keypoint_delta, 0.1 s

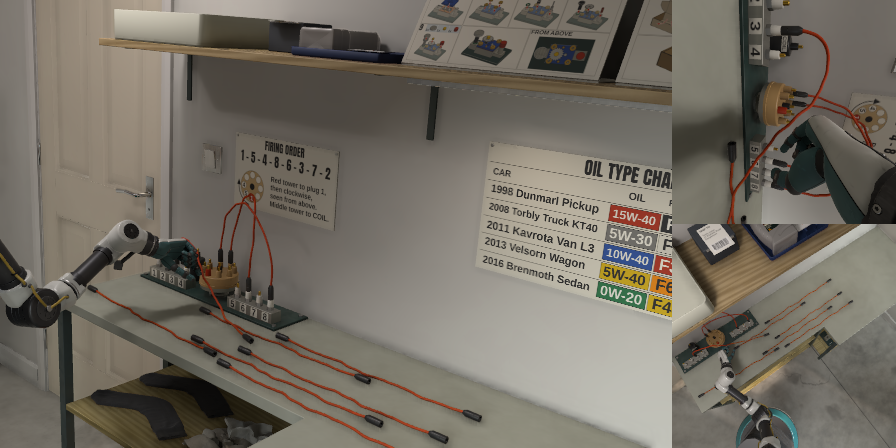R -356 681 1986, 79 59 -18, 26 -7 96, 15, tips 15 26 124, 15 68 125, 6 44 74, -10 40 66, -21 39 59. Base. Camera 1595, 2 25 97, 100 -6 0

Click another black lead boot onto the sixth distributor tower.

R546501479478505463493505467t500500500i500500500m500500500r500500500l500500500 B500500500
